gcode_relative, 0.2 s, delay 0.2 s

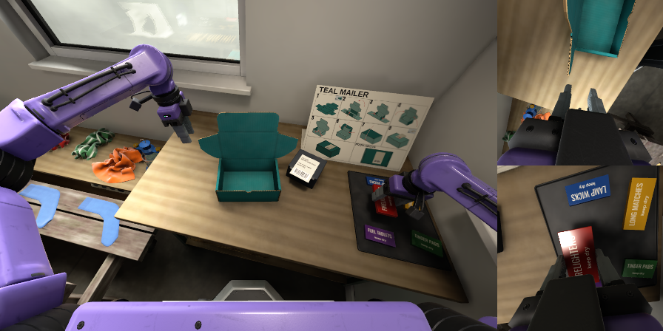R 409 -461 89, 18 -4 -98, -27 -96 -1, 57. L 559 195 239, -1 -12 -99, -100 0 1, 33. Base. Head 0 52. Camera 124 -1 635, 62 0 -79, 0 -100 0

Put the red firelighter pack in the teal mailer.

T1 G91 G1 X10.9 Y45.2 Z5.2 A-0.1 B-0.1 C2.0 S51.1
